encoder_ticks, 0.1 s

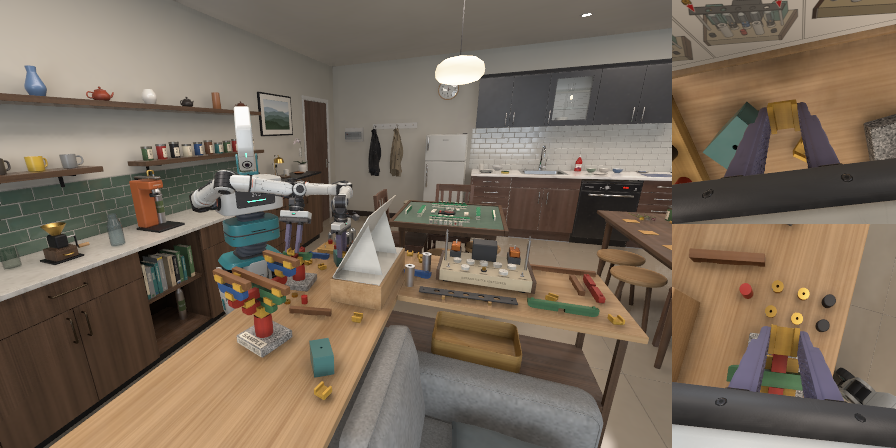R joints 114 -4 -109 74 -81 91 125, 513 -9 184, 25 -32 -91, -79 -62 0, 33. L joints 88 50 -89 95 -91 90 73, 490 270 89, 0 0 -100, 47 -88 0, 33. Torso joints 402. Base. Camera 1659 -597 660, -78 56 -28, 59 81 -3
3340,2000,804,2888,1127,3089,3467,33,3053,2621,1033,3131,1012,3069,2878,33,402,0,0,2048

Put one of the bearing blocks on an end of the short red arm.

3334,1999,800,2891,1123,3083,3471,21,3053,2621,1033,3131,1012,3069,2878,21,402,0,0,2048
